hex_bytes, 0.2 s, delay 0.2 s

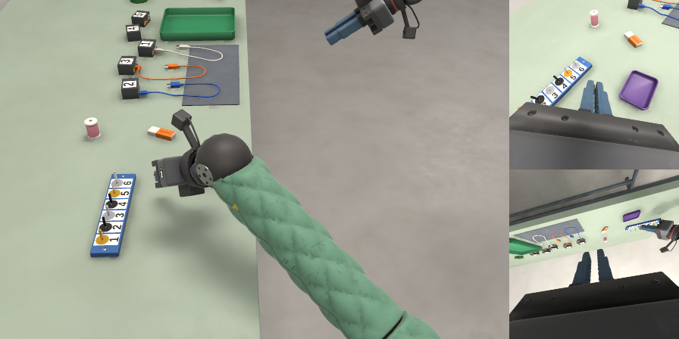R 162 479 1019, -81 59 -3, 3 0 -100, 13. L -169 627 746, -59 59 55, 79 29 54, 4. Camera 686, 0 64 77, 100 0 0

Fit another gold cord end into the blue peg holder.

800800800800800800E138157BF8237EA7549A3FF7
